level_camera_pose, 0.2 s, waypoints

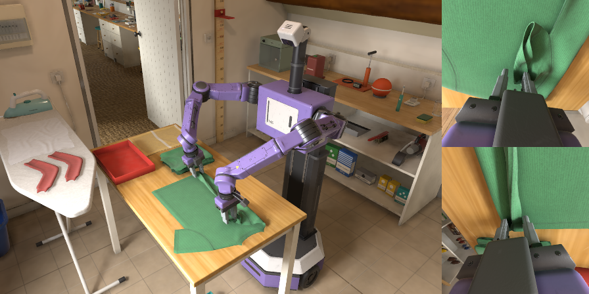R -112 933 1353, 19 97 15, -78 24 -58, 32. L 36 932 1028, 9 99 6, 79 -10 60, 32. Base. Camera 1763, 0 50 86, 100 0 0
R472733588519597515422524442032 L509733507509599506579490560032 B500500500

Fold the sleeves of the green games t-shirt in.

R469733586509599506420511441032 L505733504501600501580498560032 B500500499
